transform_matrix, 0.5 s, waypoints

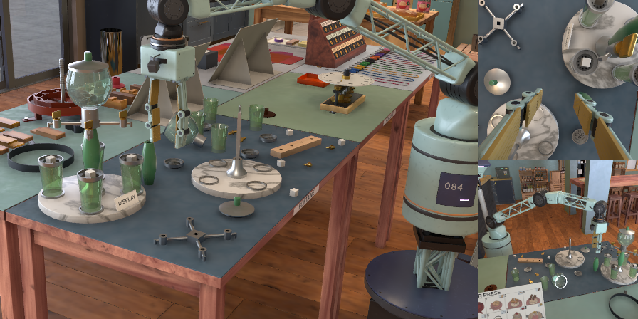R 597 -894 168, 1 1 -100, -42 -91 -2, 70. Camera 2210 -547 738, -93 -9 -36, -11 99 5
matrix: 0.908 -0.418 0.015 0.597 -0.419 -0.908 0.011 -0.894 0.009 -0.016 -1.000 0.168; gripper: 0.070

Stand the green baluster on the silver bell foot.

matrix: 0.870 -0.492 -0.001 0.546 -0.492 -0.870 0.004 -0.958 -0.002 -0.003 -1.000 0.169; gripper: 0.073
